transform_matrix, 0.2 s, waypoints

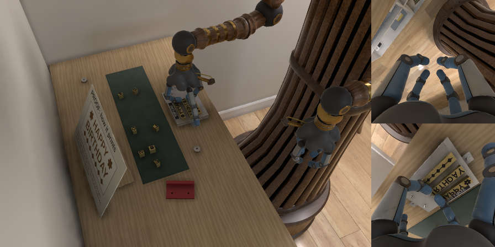R 440 -198 849, 0 0 -100, 100 -6 0, 16, tips 0 -17 162, 136 0 165, 0 18 162, -134 0 165. L 177 240 874, 0 0 -100, -1 -100 0, 34, tips 0 27 179, 27 0 179, 0 -27 178, -27 0 179. Base. Camera 826 638 1844, -27 -57 -78, -91 42 0
right matrix: 0.060 0.998 0.001 0.440 0.998 -0.060 -0.002 -0.198 -0.002 0.001 -1.000 0.849; gripper: 0.016; thumb: 0.000 -0.017 0.162; index: 0.136 0.000 0.165; middle: 0.000 0.018 0.162; ring: -0.134 0.000 0.165
left matrix: 1.000 -0.008 0.002 0.177 -0.008 -1.000 -0.002 0.240 0.002 0.002 -1.000 0.874; gripper: 0.034; thumb: 0.000 0.027 0.179; index: 0.027 0.000 0.179; middle: 0.000 -0.027 0.178; ring: -0.027 0.000 0.179
base: 0.000 0.000 0.000

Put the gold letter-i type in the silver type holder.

right matrix: 0.060 0.998 0.001 0.440 0.998 -0.060 -0.001 -0.198 -0.001 0.001 -1.000 0.855; gripper: 0.023; thumb: 0.000 -0.021 0.164; middle: 0.001 0.021 0.164
left matrix: 1.000 -0.008 0.002 0.177 -0.008 -1.000 -0.003 0.240 0.002 0.003 -1.000 0.874; middle: 0.000 -0.027 0.179
